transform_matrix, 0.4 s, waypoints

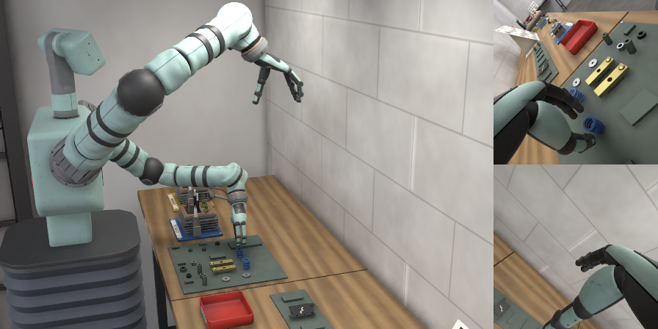R 485 -285 1464, 0 0 -100, 100 0 0, 81, tips 13 -10 103, 18 89 104, 3 90 105. L 466 93 942, -1 0 -100, -2 100 0, 32, tips 12 -17 104, 20 -61 105, 5 -62 105. Base. Camera 85 -1640 1756, 22 93 -30, 97 -24 -3
right matrix: 0.000 1.000 0.000 0.485 1.000 0.000 0.001 -0.285 0.001 0.000 -1.000 1.464; gripper: 0.081; thumb: 0.013 -0.010 0.103; index: 0.018 0.089 0.104; middle: 0.003 0.090 0.105
left matrix: -1.000 -0.022 -0.008 0.466 -0.022 1.000 0.001 0.093 0.008 0.002 -1.000 0.942; gripper: 0.032; thumb: 0.012 -0.017 0.104; index: 0.020 -0.061 0.105; middle: 0.005 -0.062 0.105
base: 0.000 0.000 0.000

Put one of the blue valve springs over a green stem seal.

right matrix: 0.001 1.000 -0.002 0.485 1.000 -0.001 0.001 -0.283 0.001 -0.002 -1.000 1.464
left matrix: -1.000 -0.024 0.002 0.467 -0.024 1.000 -0.006 0.085 -0.002 -0.006 -1.000 0.937; index: 0.020 -0.062 0.105
base: 0.001 0.000 -0.001
